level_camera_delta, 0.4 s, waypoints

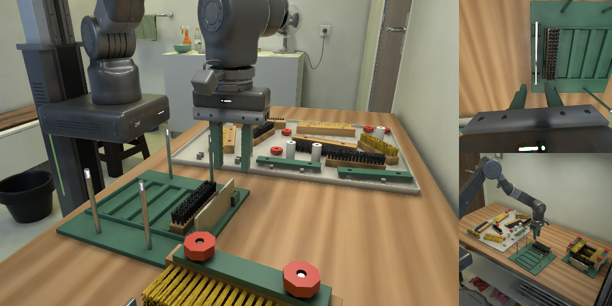R 2 211 476, 0 100 0, -95 0 31, 36. Base. Camera 301, 0 38 92, 100 1 0

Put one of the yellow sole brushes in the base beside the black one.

R623504578501478500501 B500500500
